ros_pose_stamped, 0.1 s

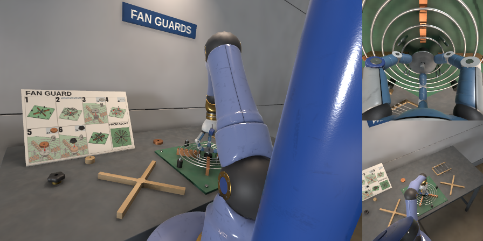R 460 -319 59, -3 -2 -100, 96 26 -4, 49, tips 0 -32 136, 28 17 135, -28 17 135. Base. Camera -93 288 395, 77 -59 -25, -59 -80 10
pose: {position: {x: 0.4604, y: -0.3191, z: 0.0592}, orientation: {x: -0.607, y: -0.794, z: 0.018, w: 0.005}}
gripper: {position: 0.0490}
thumb: {thumb_x: 0.0000, thumb_y: -0.0322, thumb_z: 0.1358}
index: {index_x: 0.0282, index_y: 0.0170, index_z: 0.1354}
middle: {middle_x: -0.0276, middle_y: 0.0170, middle_z: 0.1354}
base: {forward: 0.0000, left: 0.0000, turn_left: 0.000}

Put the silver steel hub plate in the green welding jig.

pose: {position: {x: 0.4605, y: -0.3192, z: 0.0542}, orientation: {x: -0.607, y: -0.794, z: 0.018, w: 0.005}}
gripper: {position: 0.0342}
thumb: {thumb_x: 0.0000, thumb_y: -0.0084, thumb_z: 0.1207}
index: {index_x: 0.0023, index_y: -0.0040, index_z: 0.1154}
middle: {middle_x: 0.0013, middle_y: 0.0021, middle_z: 0.1166}
base: {forward: 0.0000, left: 0.0001, turn_left: 0.000}
